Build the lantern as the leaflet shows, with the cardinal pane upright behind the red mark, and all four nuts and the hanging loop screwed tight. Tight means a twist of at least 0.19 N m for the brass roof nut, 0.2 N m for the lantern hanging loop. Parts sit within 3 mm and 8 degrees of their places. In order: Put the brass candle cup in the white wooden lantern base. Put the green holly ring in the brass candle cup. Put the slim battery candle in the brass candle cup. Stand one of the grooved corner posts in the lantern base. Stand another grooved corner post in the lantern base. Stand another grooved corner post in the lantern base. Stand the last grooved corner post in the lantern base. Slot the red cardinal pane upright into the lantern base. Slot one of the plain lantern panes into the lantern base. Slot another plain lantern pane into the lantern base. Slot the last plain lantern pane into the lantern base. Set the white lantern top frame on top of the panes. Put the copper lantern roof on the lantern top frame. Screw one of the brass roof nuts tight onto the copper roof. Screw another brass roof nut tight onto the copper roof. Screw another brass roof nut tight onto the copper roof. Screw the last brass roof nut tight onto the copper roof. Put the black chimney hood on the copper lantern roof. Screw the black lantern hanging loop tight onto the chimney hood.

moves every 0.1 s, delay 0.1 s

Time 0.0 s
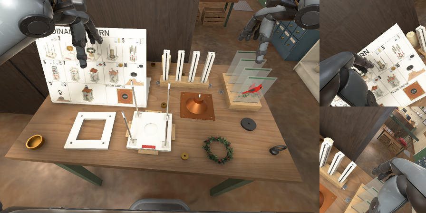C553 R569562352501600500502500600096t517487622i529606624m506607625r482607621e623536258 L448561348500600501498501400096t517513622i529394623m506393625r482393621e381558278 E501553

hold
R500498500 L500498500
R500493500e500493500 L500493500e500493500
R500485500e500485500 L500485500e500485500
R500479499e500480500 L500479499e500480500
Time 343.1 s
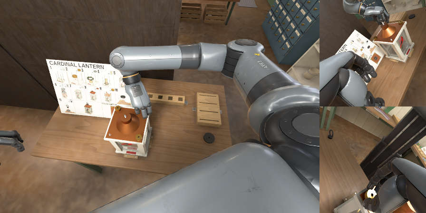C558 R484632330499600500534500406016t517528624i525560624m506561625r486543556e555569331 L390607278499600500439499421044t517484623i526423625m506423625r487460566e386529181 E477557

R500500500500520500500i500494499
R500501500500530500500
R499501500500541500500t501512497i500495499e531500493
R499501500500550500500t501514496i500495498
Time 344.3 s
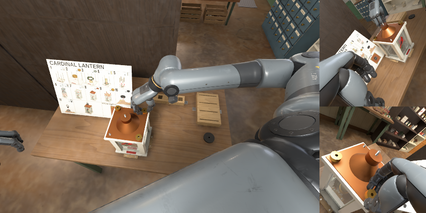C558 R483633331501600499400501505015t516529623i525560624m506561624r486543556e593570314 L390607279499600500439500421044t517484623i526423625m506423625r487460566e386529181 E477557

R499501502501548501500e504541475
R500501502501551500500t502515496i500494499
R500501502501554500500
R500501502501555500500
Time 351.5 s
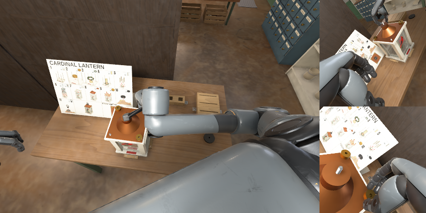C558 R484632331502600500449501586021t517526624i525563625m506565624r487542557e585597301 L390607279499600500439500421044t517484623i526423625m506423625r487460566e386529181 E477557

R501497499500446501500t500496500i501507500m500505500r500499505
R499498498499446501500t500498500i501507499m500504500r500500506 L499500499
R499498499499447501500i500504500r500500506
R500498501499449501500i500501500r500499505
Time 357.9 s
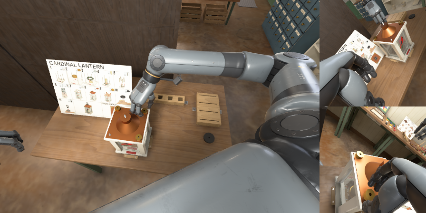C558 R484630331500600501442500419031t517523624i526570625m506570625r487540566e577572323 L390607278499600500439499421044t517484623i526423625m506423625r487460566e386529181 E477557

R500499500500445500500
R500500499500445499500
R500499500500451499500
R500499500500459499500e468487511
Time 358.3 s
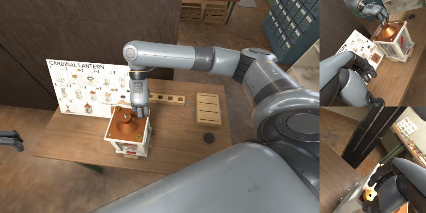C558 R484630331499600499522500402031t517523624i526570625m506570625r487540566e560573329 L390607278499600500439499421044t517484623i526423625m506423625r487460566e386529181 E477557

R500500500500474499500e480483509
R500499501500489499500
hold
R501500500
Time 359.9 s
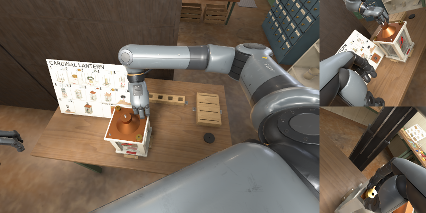C558 R484633331500600501491501400016t517530623i525562624m506563624r487540564e565570329 L390607278499600500439499421044t517484623i526423625m506423625r487460566e386529181 E477557

R501500499500556500500t501513496i500494498m500493497r500500497
R500501500500556500500t501515496i499493498m500492497
R500501501500556500500t502516496m500491497r500500497
R500501501500554501500m500491497r500500497
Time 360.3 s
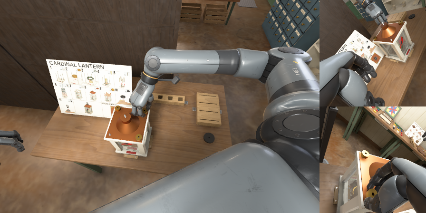C558 R484633331502600501420502440015t517530623i525561624m506563625r487540561e583568322 L390607279499600500439500421044t517484623i526423625m506423625r487460566e386529181 E477557

R500502501500550501500
R500502501501547501500r500501497e524512476
R500502502501546500500
R500502502500547500500
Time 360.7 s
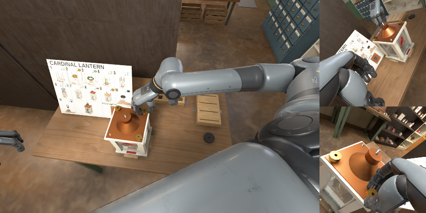C558 R484633331502600500400502508015t517531624i525562624m506563625r487541557e594572312 L390607279499600500439500421044t517484623i526423625m506423625r487460566e386529181 E477557

R500502502501551500500
R500502502501555500500r500502499
R501502503501557500500
R501502503501556499500
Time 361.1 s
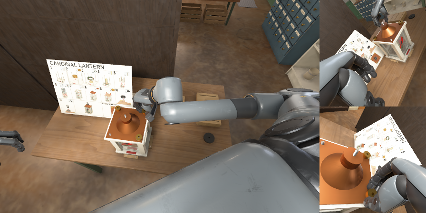C558 R484634331500600499436501577015t517530624i525562624m506563625r486543556e589592303 L390607279499600500439499421044t517484623i526423625m506423625r487460566e386529181 E477557

R501502502501549499500
R502502502501538499500
R502502502500522499500
R502502501500508498500
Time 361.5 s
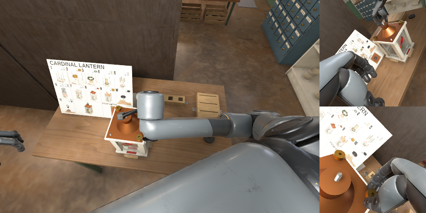C558 R484634331500600499486501599015t517530624i525561624m506562625r486543556e576606298 L390607279499600500439500421044t517484623i526423625m506423625r487460566e387529181 E477557

hold
hold
R503501501500498499500t501513496i500494498m500493497
R503500502500493499500t500505499i500498499m500497499
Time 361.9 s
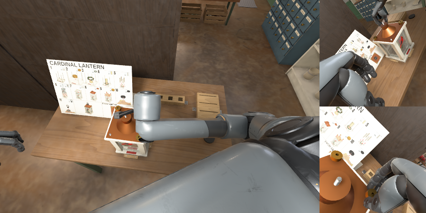C558 R484634331501600500487501599015t518530624i525561624m506562625r486543556e575606298 L390607279499600500439500421044t517484623i526423625m506423625r487460566e387529181 E477557

R503497502500480499500t500499500i500501500m500501500
R503494501500466499500i500501500e532473510
R503494501500456500500t499499500i500502500m500502500e539462512
R502495500500449500500t499499500i500502500m500503500e538455513
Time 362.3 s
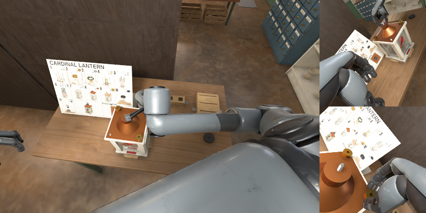C558 R484632331502600499445502584020t518527624i525564625m506563625r486543556e586595302 L390607278499600500439500421044t517484623i526423625m506423625r487460566e386529181 E477557

R501497499500446501500t500496500i500504500m500506500r500499501e530450515
R500498499500446501500t500495500i500505500m500506500r500499505 L499500499
R499499500500448501500m500504500
R500499501500450500500t499499499r500499505
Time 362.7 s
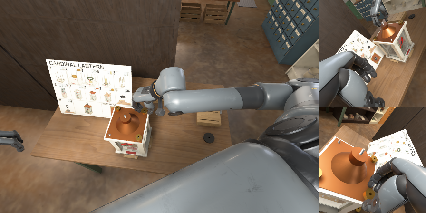C558 R484631330502600501402502520030t518523624i526570625m506570625r487542560e594575310 L390607278499600500439499421044t517484623i526423625m506423625r487460566e386529181 E477557

R501499502500451500500r500499505
R500499501499451501500r500499505
R500498500499449501500i500499500r500499504e472502520
R500498500499447500500
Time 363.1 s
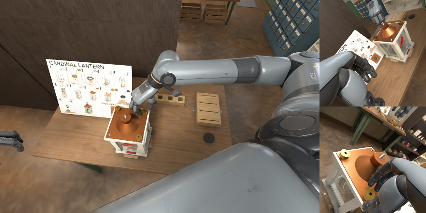C558 R484631331501600501414501449030t517524623i526571625m506570625r487541565e586569319 L390607278499600500439499421044t517484623i526423625m506423625r487460566e386529181 E477557

R500499500500445500500 L500500500
R499499499500445500500
R499499500499445500500
R500499500500445499500 L500500500
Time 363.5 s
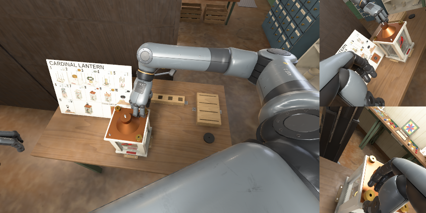C558 R484631331499600501477500403030t517524623i526570625m506570625r487541566e569572327 L390607278499600500439499421044t517484623i526423625m506423625r487460566e386529181 E477557

R500499500500451499500e460497512
R500499500500459499500e468491510
R500499500500472499500
hold
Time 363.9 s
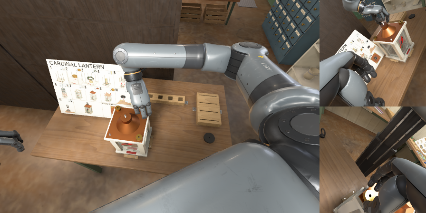C558 R484630331499600500537500407030t517524623i526570625m506570625r487541566e556570331 L390607278499600500439499421044t517484623i526423625m506423625r487460566e387529181 E477557

R501500500500497500500
hold
Ri500498500m500499500
R500502500t500504500i499494500m500495500
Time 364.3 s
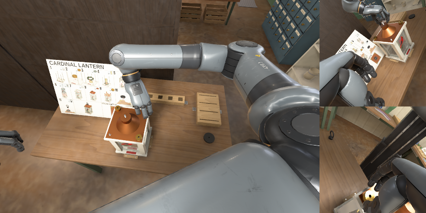C558 R484630331499600500537500407030t517524623i526569625m506570625r487541566e555570331 L390607278499600500439499421044t517484623i526423625m506423625r487460566e386529181 E477557

R500506500
R500507500t500504500i499494500m500495500
R500504500500501500500t500504500i499494500m500495500
R500502500500502500500t500499500i499494500m500495500
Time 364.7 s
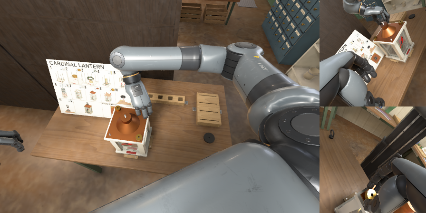C558 R484633331499600500537500407020t517527623i525563625m506564625r487541566e555571331 L390607278499600500439499421044t517484623i526423625m506423625r487460566e386529181 E477557

R500501500500503500500t500498500i500499499m500495500
R500501500500508500500t500504499i500496499m500498499
R500500501500515500500t501512498i500495498m500497498r500500498e511498499
R500500501500528500500t502518496i499492498m500495497r500500497
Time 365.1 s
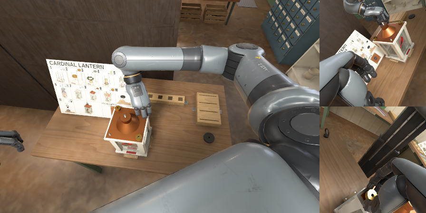C558 R484633331499600500525500403017t517528623i525561625m506563625r487541566e557571331 L390607279499600500439499421044t517484623i526423625m506423625r487460566e386529181 E477557

R500501501500544500500t502515496m500493497
R500501500500554500500t501514496i499490497m500491496r500500497e543498488
R500501500500556500500r500500497
R500501501500556500500
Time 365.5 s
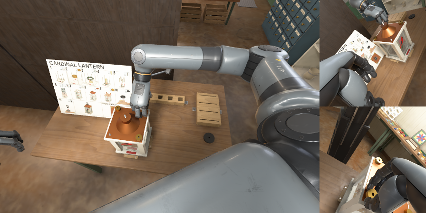C558 R484633331501600501453501412015t516530623i525561625m506563625r487541562e573570326 L390607279499600500439500421044t517484623i526423625m506423625r487460566e386529181 E477557

R500501502500557501500t502514496r500500497
R500502502500554501500
R500502502500550501500e532501477
R500502503501548500500r500501498e525512476
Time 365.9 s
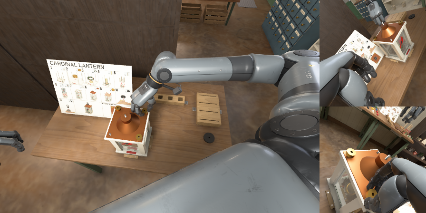C558 R484633331501600500402501481015t517530623i525561625m506563624r487541559e590569317 L390607279499600500439500421044t517484623i526423625m506423625r487460566e386529182 E477557

R501502503501547500500
R501502503501547500500
R501502503501551500500m500491497r500501498
R501502503501555500500
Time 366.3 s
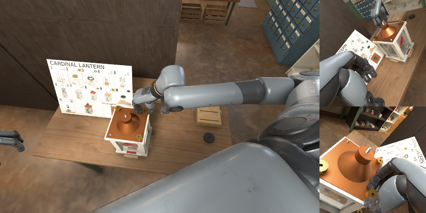C558 R484634331501600500409501542015t517530623i525561625m506563624r487542557e594581307 L390607279499600500439500421044t517484623i526423625m506423625r487460566e386529181 E477557

R502503504501557500500
R502503504501556500500
R502502503501549499500
R503502503500540498500
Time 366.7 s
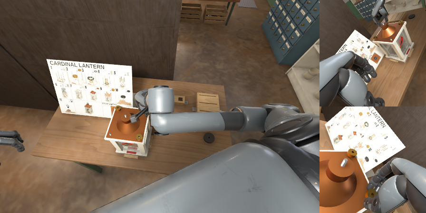C558 R484634331500600500466500594015t517529623i525560625m506562624r486542556e581602299 L390607279499600500439500421044t517484623i526423625m506423625r487460566e387529182 E477557

R503502502500525498500
hold
hold
R504501501500498499500t500513497i500493498m500494498
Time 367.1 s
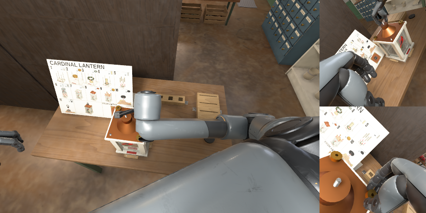C558 R484634331500600500488500599015t517529623i525560625m506561624r486542556e575607298 L390607279499600500439500421044t517484623i526423625m506423625r487460566e387529181 E477557

R504500500500493499500t500506499i500497499m500498499
R504497500500480499500t500499500i500500499m500501500e522484506
R504495500500466500500i500501500e534473509
R504494500500455500500t499498500i500501500m500502500e539463511
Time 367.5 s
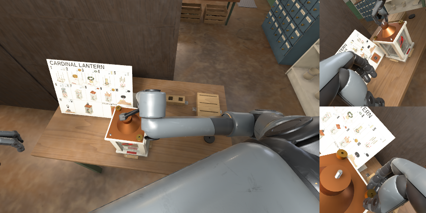C558 R485633331501600500461501592019t518526624i525562625m506562625r486542556e583600300 L390607278499600500439500421044t517484623i526423625m506423625r487460566e387529181 E477557

R503495500500449500500t499499500i500501500m500503500e537455513
R500497499500446501500t500496500i500502499m500505500r500500501e529450516
R499498498500446501500t500496500i501506499m500506500r500499505
R500498499500448501500t500498500i501506499
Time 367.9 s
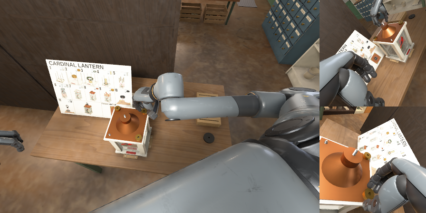C558 R484632331502600501407502538026t517524624i525567625m506567625r487542557e594580307 L390607278499600500439499421044t517484623i526423625m506423625r487460566e386529181 E477557

R500498500499450501500r500499505 L499500499
R501499501499451500500i500501500r500499505
R500499502500451501500i500499500r500499505e478490522
R499498500499449501500
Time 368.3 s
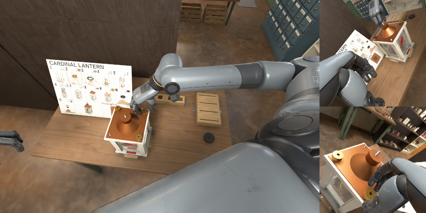C558 R484631331501600502409501458030t517523624i526571625m506570625r487540565e589569317 L390607278499600500439499421044t517484623i526423625m506423625r487460566e386529181 E477557

R499498499499447500500r500500502
R499498499499446500500r500500501
R499499499499445500500
R500499500500445500500 L500500501
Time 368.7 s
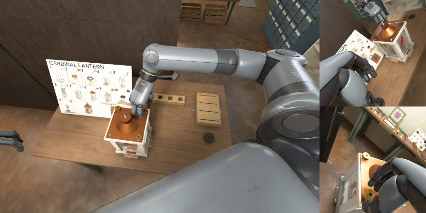C558 R484631331500600501457501409030t517523624i526570625m506570625r487540566e573572325 L390607278499600500439499421044t517484623i526423625m506423625r487460566e386529181 E477557

R500499500500445500500
R500499500500451499500
R499499500500459499500e467493509 L501500499
R500499500500473499500e479489507
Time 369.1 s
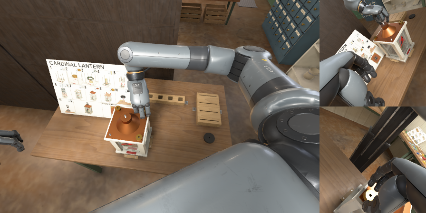C558 R484631331499600500527500404030t517523624i526570625m506570625r487540566e557571330 L390607279499600500439499421044t517484623i526423625m506423625r487460566e386529181 E477557

R500499500500488500500
R501500500500497500500
R501500500
Rt499501500m500499500
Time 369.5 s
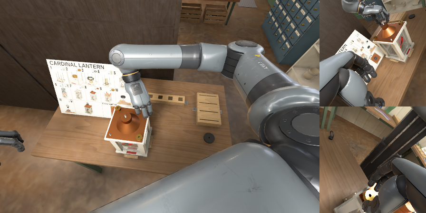C558 R484631331499600500537500407030t517523624i526570625m506570625r487540566e554570331 L390607278499600500439499421044t517484623i526423625m506423625r487460566e386529181 E477557

R500502500t499506500i500495500m500495500
R500506499 L499500500
R500507499t500505500i500495500m500495500
R500504499500501500500t500505500i500495500m500495500
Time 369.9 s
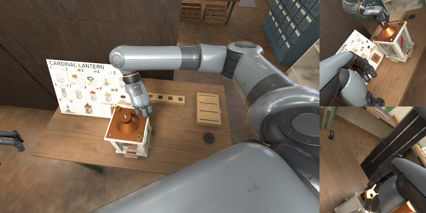C558 R484633331499600500537500407021t517528624i525566625m506565625r487540566e554571331 L390607279499600500439499421044t517484623i526423625m506423625r487460566e386529181 E477557

R501502499500502500500t500500499i500495500m500495500
R501501500500503500500i500495500m500499500
R500501500500508500500i499494500
R500500500500515500500t501506499i500499499m500497499
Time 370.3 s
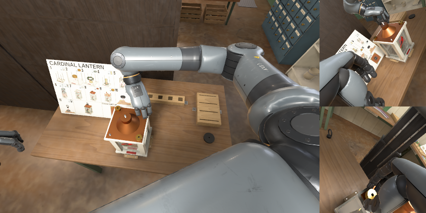C558 R484633331500600500528500404019t516527623i525561625m506563625r487540566e556571331 L390607279499600500439499421044t517484623i526423625m506423625r487460566e386529181 E477557

R500500500500528500500t501512498i500497499m500494498r500500498
R500501500500544500500t501514497i500497498m500493497r500500497e533500493
R501501500500553500500i500495498m500493497
R501501500500556501500t501513497i500494498m500492497r500500497
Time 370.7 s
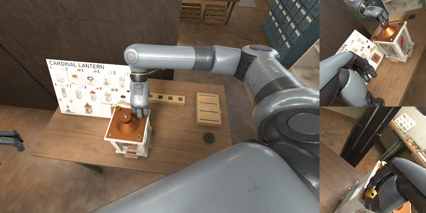C558 R484633331501600501473501404016t516530623i525562624m506563625r487540564e569571327 L390607279499600500439499421044t517484623i526423625m506423625r487460566e386529181 E477557

R500501500500556501500t502514496i499493498m500490496r500500497
R500502501500556500500t502515496e544489480
R500502501500554500500r500500497
R501502501500550501500e534502475
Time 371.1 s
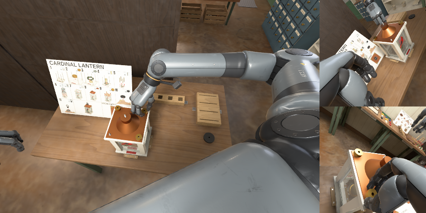C558 R484633331501600501407502464015t517531623i525562625m506563625r487540560e587568320 L390607279499600500439500421044t517484623i526423625m506423625r487460566e386529181 E477557

R501502501500548501500e526516473
R501502501500547501500r500501498
R501502501501547500500
R501503501501550500500
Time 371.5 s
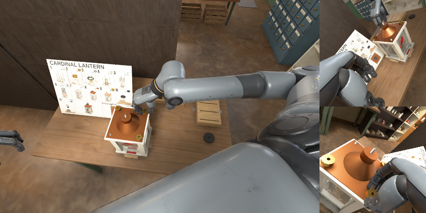C558 R484633330501600500403501524015t517531623i525562625m506563625r487541558e595577309 L390607279499600500439500421044t517484623i526423625m506423625r487460566e386529181 E477557

R501503502501554500500t501514496i499492497r500501498
R501503502501557500500
R501503502501557499500
R502503502500550499500
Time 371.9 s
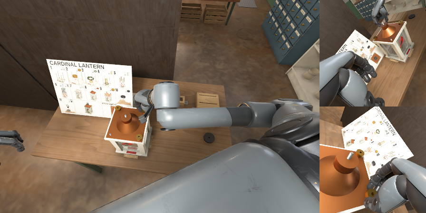C558 R484634331500600500451500587015t517530623i525562624m506563625r487542556e585599299 L390607279499600500439500421044t517484623i526423625m506423625r487460566e386529182 E477557

R502503502500539499500
R503502502500524498500
R503502501
R503502501501502499500
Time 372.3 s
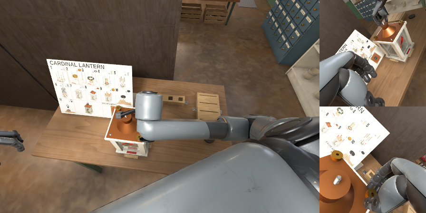C558 R484634331500600500488500599015t517530623i525561624m506563625r487542556e575607296 L390607279499600500439500421044t517484623i526423625m506423625r487460566e387529181 E477557

hold
R503502501500500499500
hold
Rt500513496i500494498m500492497r500501500
R503502501500498499500t500505499i500498500m500497499
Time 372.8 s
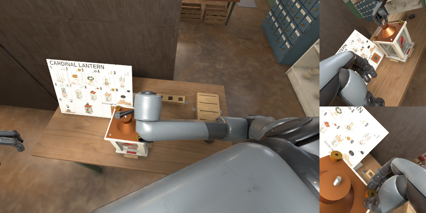C558 R484634331500600500488500599015t517530623i525561624m506562625r487542556e575607296 L390607279499600500439500421044t517484623i526423625m506423625r487460566e387529181 E477557

R503501501500495499500t500499500i500501500m500501500r500499500e506494504
R503498501500483499500t500499500i500501500r500499500
R503495501500469499500t500498500i500502500m500502500
R503494500500457500500t499498500i500502500m500503500
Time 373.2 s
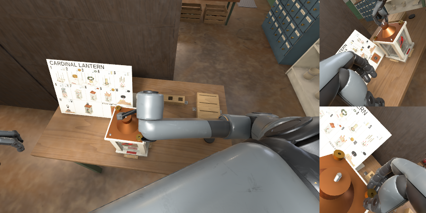C558 R484633331501600500470500595020t518527624i525563624m506563625r487542556e582602298 L390607279499600500439500421044t517484623i526423625m506423625r487460566e387529181 E477557

R501495500500450500500t499497500i500504500m500505500r500500501
R500497499500446500500i501505500m500505500r500499505e531450518 L500500499
R500498499500445501500i500505500m500504500r500498506
R500499500500447501500i500503500r500498506
